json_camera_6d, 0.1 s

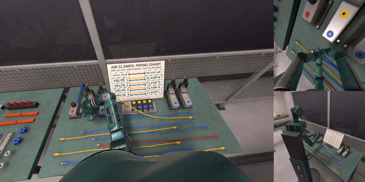R -323 165 711, -46 63 62, 88 22 42, 0, tips 0 1 147, 10 6 151, -10 6 151. Base. Head -34 51. Camera 750, 0 -63 -78
{"arm": {"position": [-0.323, 0.165, 0.711], "rotation": [-0.128, -0.742, 0.658, 0.878, 0.224, 0.423], "gripper": 0.000, "thumb": [0.000, 0.001, 0.147], "index": [0.010, 0.006, 0.151], "middle": [-0.010, 0.006, 0.151]}, "base": [0.000, 0.000, 0.000], "head": [-0.593, 0.889]}

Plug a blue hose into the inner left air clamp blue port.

{"arm": {"position": [-0.312, 0.140, 0.711], "rotation": [-0.069, -0.738, 0.671, 0.980, 0.075, 0.184], "gripper": 0.036, "thumb": [0.000, 0.021, 0.130], "index": [-0.025, -0.014, 0.119], "middle": [0.025, -0.014, 0.118]}, "base": [0.000, 0.000, 0.000], "head": [-0.592, 0.889]}
